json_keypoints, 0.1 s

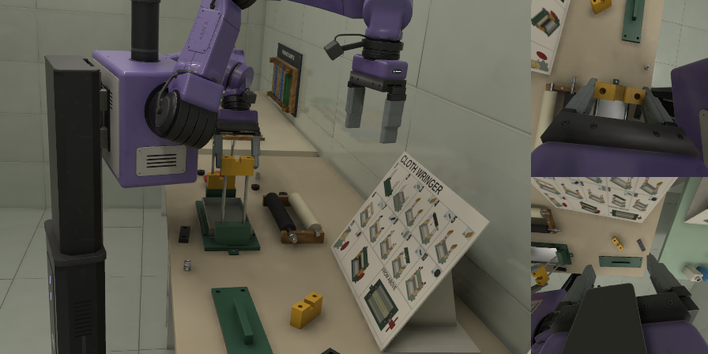R 326 -488 388, 0 0 -100, 0 -100 0, 94. L 237 -131 217, -13 -49 -86, -97 26 0, 76. Base. Camera -276 -1257 605, 44 84 -32, 90 -44 8
{"right": {"points": [325.6, -488.2, 508.0, 325.6, -431.2, 388.0, 325.7, -545.2, 388.0]}, "left": {"points": [252.6, -72.2, 320.2, 190.7, -118.5, 216.8, 283.0, -143.3, 216.8]}, "base": [0.0, 0.0, 0.000]}

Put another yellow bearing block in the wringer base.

{"right": {"points": [325.6, -488.0, 508.0, 325.6, -431.1, 388.0, 325.7, -545.1, 388.1]}, "left": {"points": [253.3, -71.5, 311.1, 196.4, -119.2, 207.6, 278.9, -141.3, 207.7]}}
